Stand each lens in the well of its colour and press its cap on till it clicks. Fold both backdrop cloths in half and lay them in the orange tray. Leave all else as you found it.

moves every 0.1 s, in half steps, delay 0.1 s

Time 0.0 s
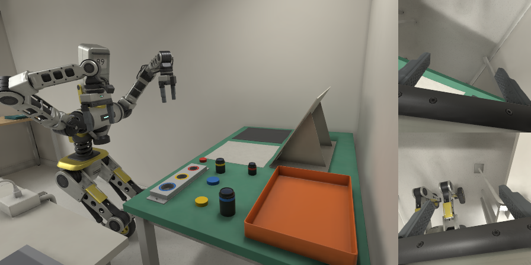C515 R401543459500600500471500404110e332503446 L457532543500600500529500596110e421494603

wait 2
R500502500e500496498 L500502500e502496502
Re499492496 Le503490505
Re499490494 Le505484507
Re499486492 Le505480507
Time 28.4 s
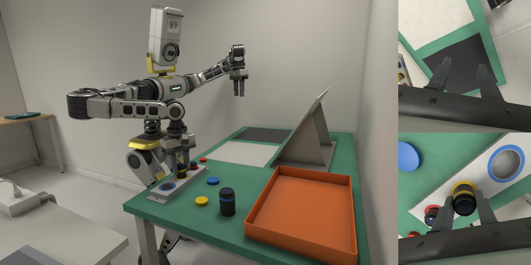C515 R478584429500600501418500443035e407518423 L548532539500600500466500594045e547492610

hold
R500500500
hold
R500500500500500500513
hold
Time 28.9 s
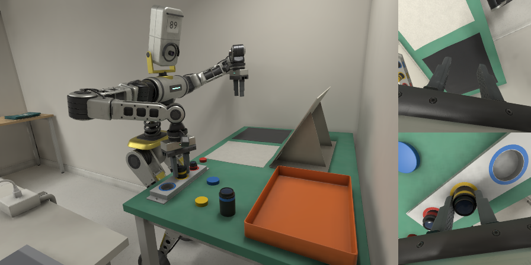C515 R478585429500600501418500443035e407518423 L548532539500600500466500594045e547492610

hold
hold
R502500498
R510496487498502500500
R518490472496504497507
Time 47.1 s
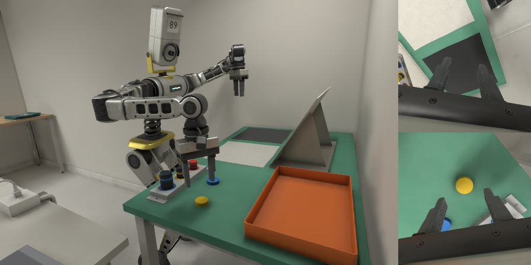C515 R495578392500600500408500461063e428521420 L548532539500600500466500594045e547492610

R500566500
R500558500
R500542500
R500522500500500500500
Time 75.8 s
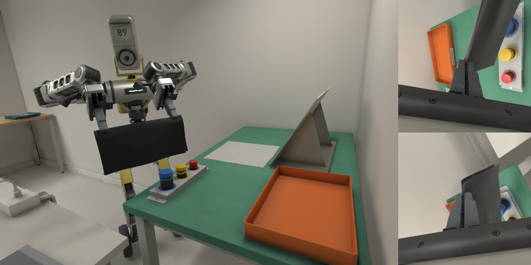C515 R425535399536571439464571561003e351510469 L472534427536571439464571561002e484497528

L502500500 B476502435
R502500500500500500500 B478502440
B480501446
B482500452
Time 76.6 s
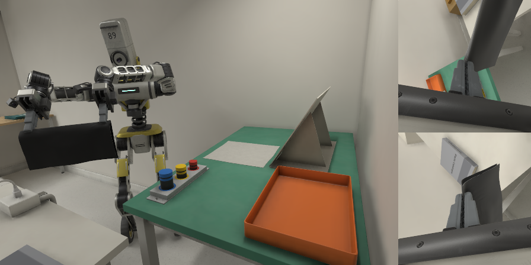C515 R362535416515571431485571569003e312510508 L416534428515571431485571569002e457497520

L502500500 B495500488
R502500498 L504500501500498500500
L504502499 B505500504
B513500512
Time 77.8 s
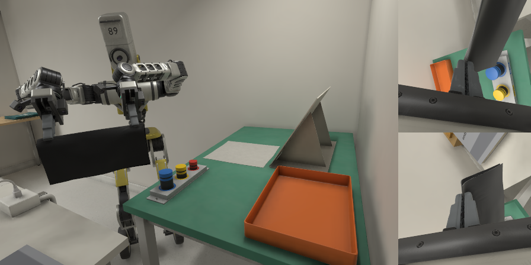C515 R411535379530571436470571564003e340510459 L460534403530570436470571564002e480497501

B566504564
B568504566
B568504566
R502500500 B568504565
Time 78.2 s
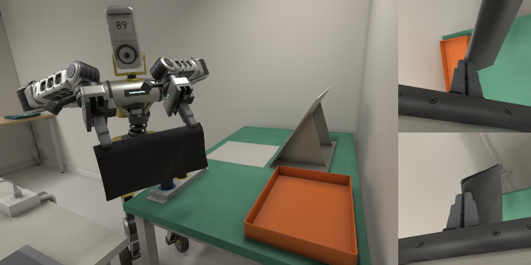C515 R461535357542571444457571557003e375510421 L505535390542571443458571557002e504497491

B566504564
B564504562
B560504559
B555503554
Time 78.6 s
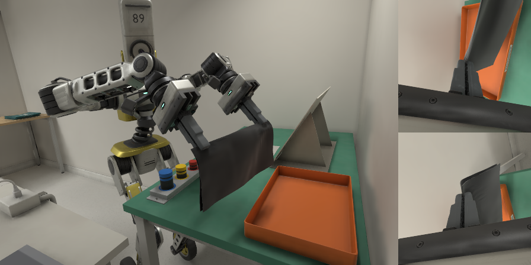C515 R506535347551571452448571548003e405510399 L543535387551571451449571548002e522497486

R498498502 B550502548
B544502542
B537501536
R498498500 B529501529
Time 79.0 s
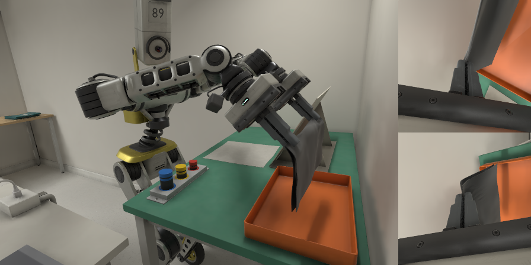C515 R548535345558571460441570540003e446510378 L579535390558571460441571540002e545497485

L496498499 B521500521
R496498499 B513500513
L496498497
L498498500
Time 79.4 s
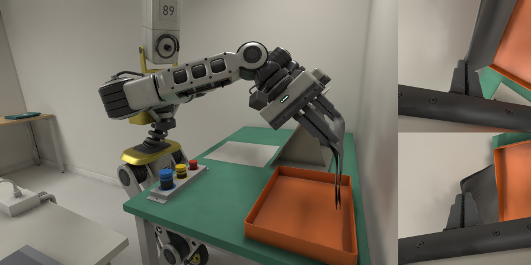C515 R560535346560571463440571537003e456510374 L588535392560571463440571537002e550497485

hold
R500500500
hold
hold
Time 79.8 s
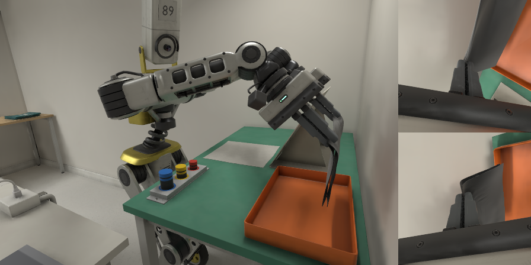C515 R559535346560571463440571537003e455510374 L588535392560571462440571537002e550497485

hold
hold
hold
hold
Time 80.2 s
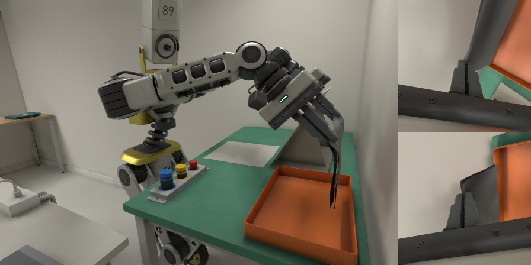C515 R559535346560571463440571537003e456510374 L588535392560571462440571537002e550497485

hold
hold
hold
hold
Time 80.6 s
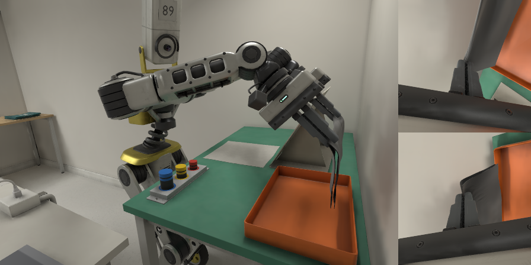C515 R559535346560571463440571537003e456510374 L588535392560571462440571537002e550497485

R504510503 L502510502
R506522503 L505522505
R509534505500498500500 L507536507500498500500
R513540506 L509542507
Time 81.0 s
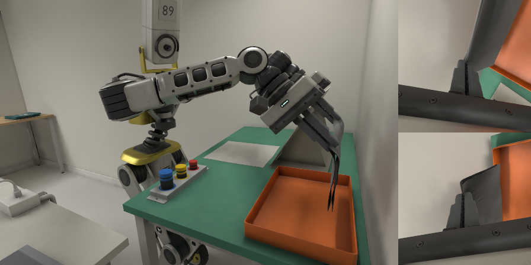C515 R560538346560571463440571537003e456511374 L588538393560571462440571537002e551498485

R511534506500498500500 L509534507500498500500
R508524503 L505522505500498500500
R502512502 L502512502
hold
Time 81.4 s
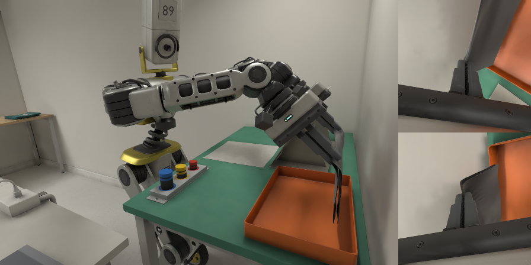C515 R562545347561571464439571536003e457515374 L590545394561570464440571536002e552501486

hold
hold
hold
hold
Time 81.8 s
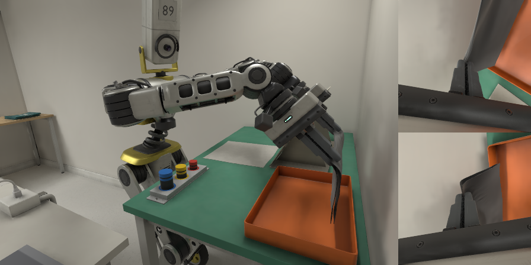C515 R562545347561571464439571536003e457515374 L590545394561571464439571536002e552501486

hold
hold
hold
hold
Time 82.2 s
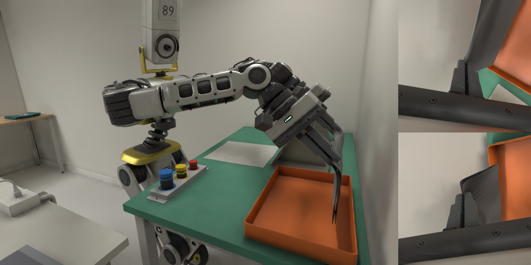C515 R562545347561571464439571536003e457515374 L590545394561571464439571536002e552501486

hold
hold
hold
hold
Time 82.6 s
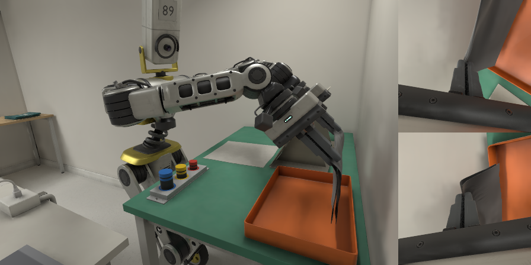C515 R562545347561571464439571536003e457515374 L590545394561570464440571536002e552501486

hold
hold
hold
hold
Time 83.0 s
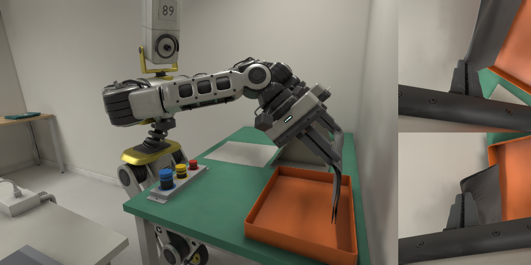C515 R562545347561571464439571536003e457515374 L590545394561570464440571536002e552501486

hold
R500516500 L500516500
R500536500 L500536500
R500556500 L500556500
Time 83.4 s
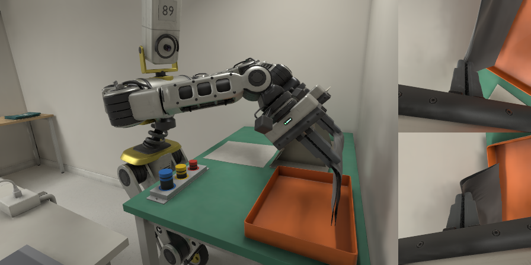C515 R562547348561571464439571536003e457515374 L590547394561570464440571536002e553502486

R496564501502500500500 L495564503502500502500
R482562510505500509500 L482562510505500509500
R469556518510500516500 L471556518510500516500
R464550523511500520500 L464550523513500520500
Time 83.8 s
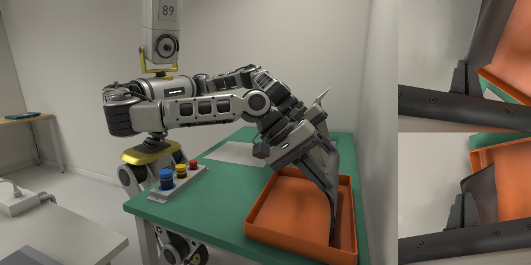C515 R559560349557574466436567538003e456521374 L587560396558574465436567538002e553507486

R462550525513500522500 L460550525513500522500
R460550525513500522500 L460550525513500522500
R458548524513500520500 L460548525513500522500
R458546524513500520500 L460546525513500522500
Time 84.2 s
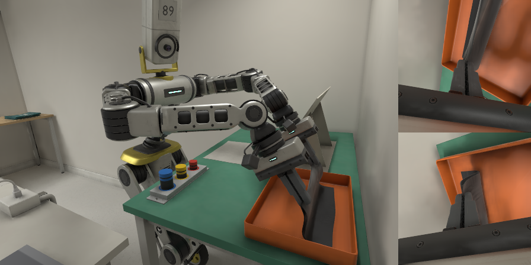C515 R549573355543587474426550544003e454523373 L578573402543587474426550545002e555512487

R460548525513500522500 L458548524513500520500
R460548525513500522500 L460548525513500520500
R462546523513500520500 L460546525513500522500
R467538520512500518500 L467538520512500518500
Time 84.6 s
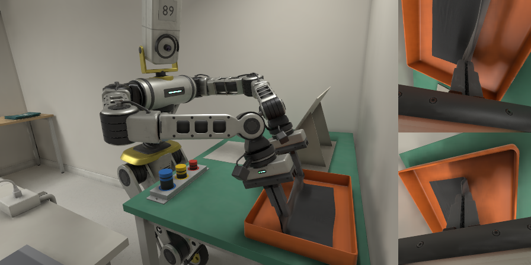C515 R542582359530594482420535548003e453525373 L569582406530594482420535548002e555516487

R476528515508500513500 L476528515508500513500
R487514508 L487514508
R495504503502500502500
R500500500
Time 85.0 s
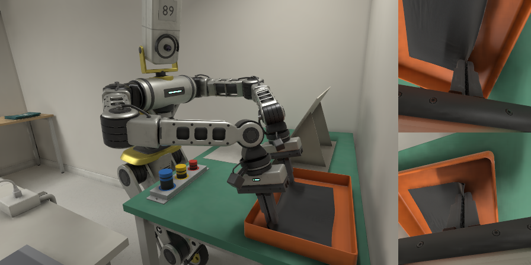C515 R537587362523597487417526549003e453527374 L565587409522597487417526550002e555519487

hold
hold
R500498500500500500515 L500498500500500500516
hold
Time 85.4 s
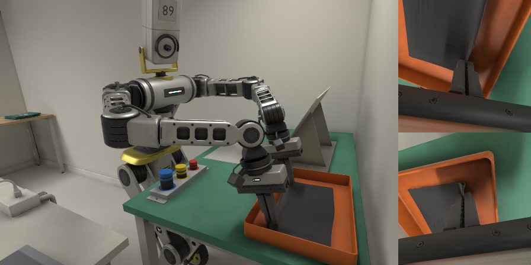C515 R537587362522597487417526550007e453527374 L565587409522597487417526550016e555519487

R500496500 L500498500
R500492500 L500494500
R500478502 L500478502
R497462508500500500503 L497462508
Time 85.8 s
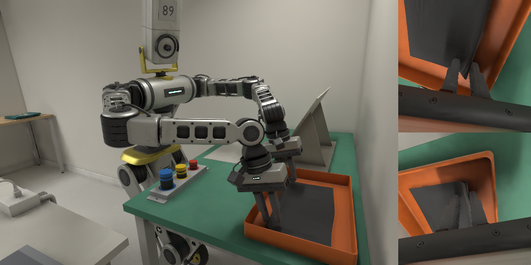C515 R537585362522597487417526550018e453526373 L565585409522597487417526550018e555518487

R490446531502500502500 L490446531502500502500
R480440558503500505505 L480440558503500506507
R473454581503500506500 L475454581503500506500
R468474597503500506505 L468474597505500507505
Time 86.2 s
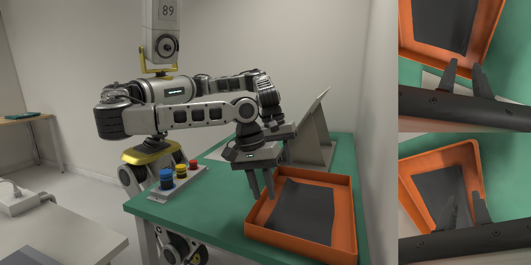C515 R533573374520597488416523550026e450521372 L561574421519597488417523550025e561511498

R465486604505502507500 L465486604505500507500
R465490606505502507504e504490501 L465488606505500507504
R471490607505500507500 L471490607505500507500
R477490608505500507504 L477490608505500507505e516484589
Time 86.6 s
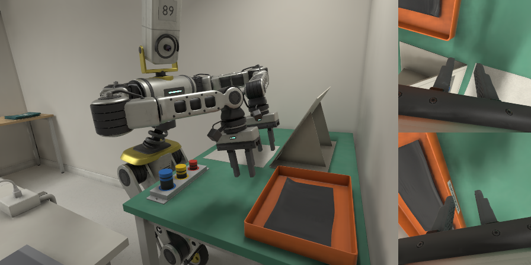C515 R526571394516598491416518551035e450520372 L554571441515598490416518551034e567508512

R484492611505500507500 L484492611505500507500
R491490610503500506500 L490490612505500507500
R497488611505500507500 L496492613505500507500
R503488611505500507503 L503492611505502507500
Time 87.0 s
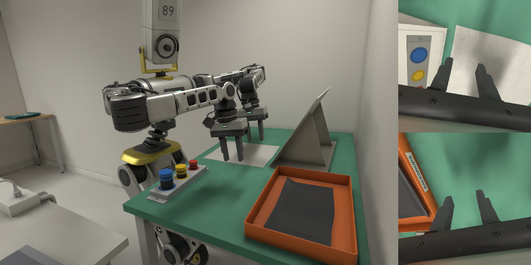C515 R522569419511599493415513551039e459519375 L551568465511599493415513551039e569506534

R507490610505502507500 L509490612507502509500
R513490609505502507500 L513490611507500509504
R517490607505500507500 L517490609505500507500
R519490608505500507503 L521490608505500507500
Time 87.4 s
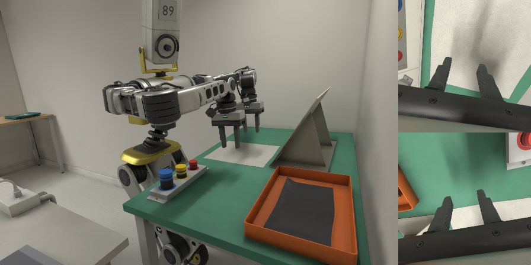C515 R524566446505600497415506553042e479518389 L553566493505600497415506553043e560510566

R520490604503500506500 L522490604505500507500
R521490594503500505500 L521492594505500505500
R516494571504500503500 L516494571503500505500
R510496546504500503500 L512496546
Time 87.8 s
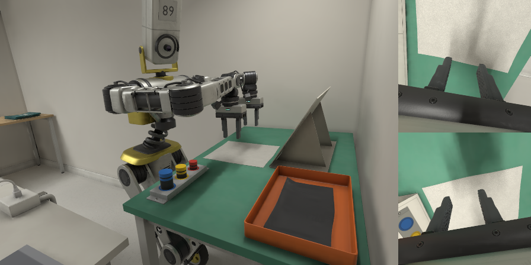C515 R528564466500600499415501553045e491517405 L557564513500600499415501553043e547515584

R505498521 L507498523
L501500506502500500500
L500500500
hold
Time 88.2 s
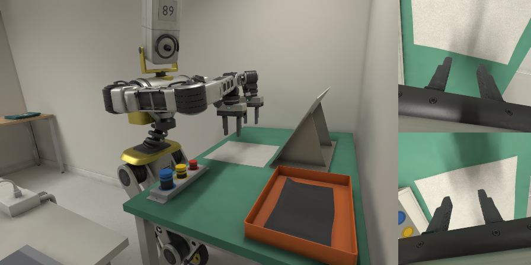C515 R529564469500600500415500553045e493517407 L558564516500600500415500553043e545515587

R500502500 L500502500
R500514500 L500514500
R500530500 L500530498
R500552500500498500500 L502552498500498500500
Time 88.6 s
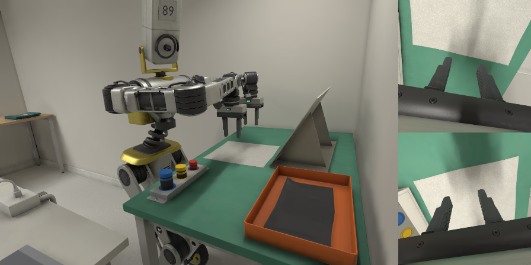C515 R529566469500600500415500553045e493517407 L558566516500600500415500553043e545515587

R500570498 L502570500
R500578498500498498500 L502578500500498500500
R500576500500498498500 L500576500
R500562500 L500562500
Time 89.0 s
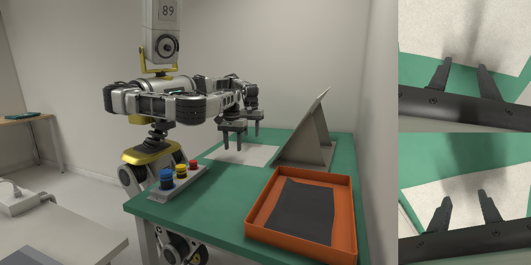C515 R529581469500600500414500551045e492524407 L558581516500600500414500551043e545517586

R500546500 L500544500
R498532502 L500530500
R500522500 L500522500
R500512500 L500512500
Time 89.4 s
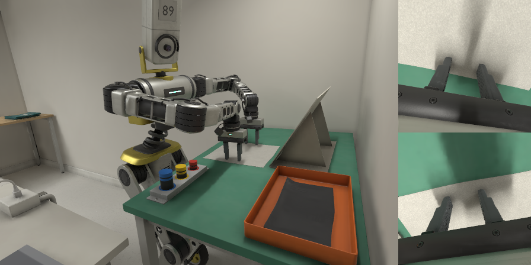C515 R529591469501600500414500551045e491530407 L558591516500600500414500551043e547518585

R500506500500500500490 L500504500500500500490
hold
R502506498498502500490 L500504500500502500490
R502506498500504500490
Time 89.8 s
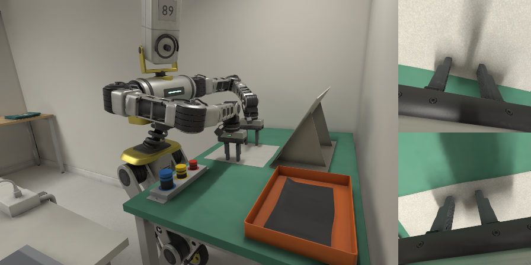C515 R529591469500600500414500551027e491530407 L558591516500600500414500552043e547518584

R502506498500504500490 L500504500500504500500
R500506498500504500490
R500506498500504500491 L500504500500504500490
R500506498500504500491 L502504500500504500490
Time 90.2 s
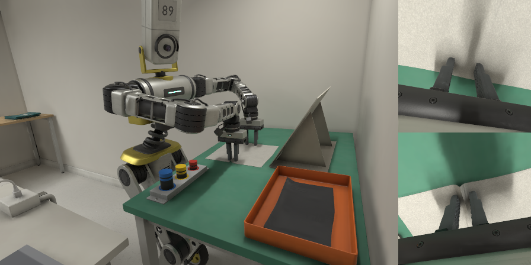C515 R529591469500600500416500554010e491530407 L558591516500600500416500554025e547518584

R502506498500504500495 L502504500500504500490
R500506498500504500495 L502504500500504502490
L500504500500502502492
L500504500500502500492
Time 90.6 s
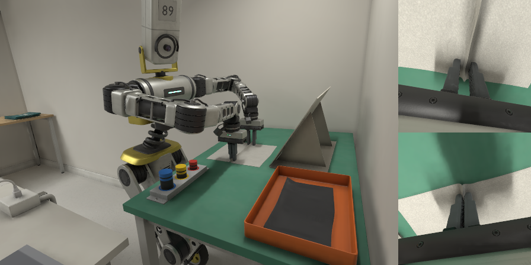C515 R529591469501600500417500555002e491530407 L558591516500600500417500556008e547518584

hold
hold
R500488498 L500486500
R500466498 L500466500
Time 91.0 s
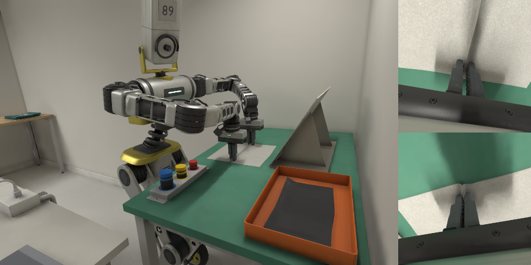C515 R529591469501600500417500555002e491530407 L558591516500600500417500556006e547518584

R500438500500502500500 L500438500500500500495
R500418500 L500416500
R500408500 L500408500
R500406500 L500408500
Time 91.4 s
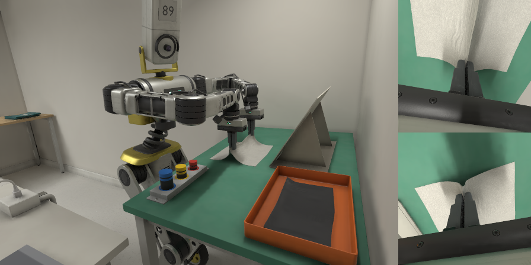C515 R529576469501600500417500556002e492524406 L558576516500600500417500556002e545517586

R500406500 L500406500
R498408498 L499406496
R495414481498500498500e489438492 L495414479498500498500e522478475
R492424458497500495500e475432474 L492426458497500495500e536468463
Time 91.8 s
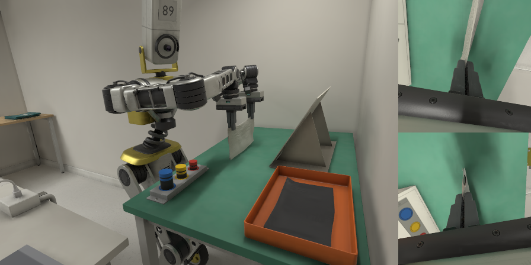C515 R528555468501600500417501556002e492513407 L558555515501600500417501556002e546514585

R487450434495500493500e462456454 L487450434495498493500e544462448
R484478415491498489500 L484478415493498489500e548462434
R483492407490498486500 L481492406492500487500e545460425
R481496406491498489500 L479496406489500488500
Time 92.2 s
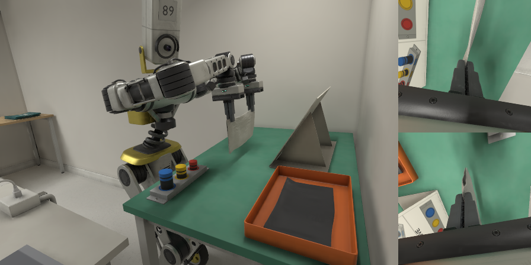C515 R525546450510599494417511555002e481503393 L554546496509599495417510555002e558504570

R481496406491500489500 L481496406489498488500
R483496407491500489500 L481496406490498486500
R485496405491498489500 L483494405490500486500
R489496404490498486500 L489494406489500488500
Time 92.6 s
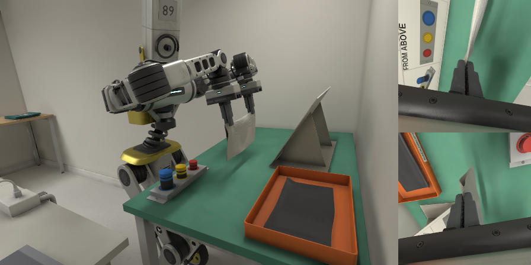C515 R522545432518598489418521554002e470504383 L551545478518598489418521554002e563499555

R497496405490500486500 L497494405490498486500e507474408
R503494406490500486500 L503494406490498486500e500476411
R509494404490500486500 L509494406490500486500e497484419
R517494405490498486500 L517494405490500486500e493490422
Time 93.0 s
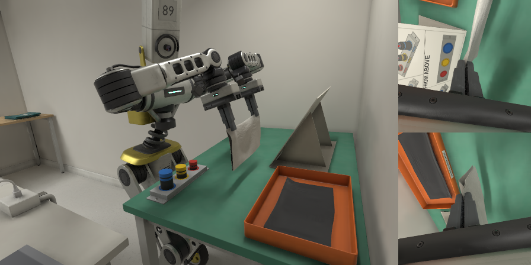C515 R522543407529594482421535551002e451506373 L551543454528594482421534551002e566493530

R527494407490498486500 L527494407490500484500e490494428
R533494408492500487500 L533494410490500484500e489498436
R541494411492500487500 L540494415490498486500e488500442
R546492416490498486500 L548494418490498486500
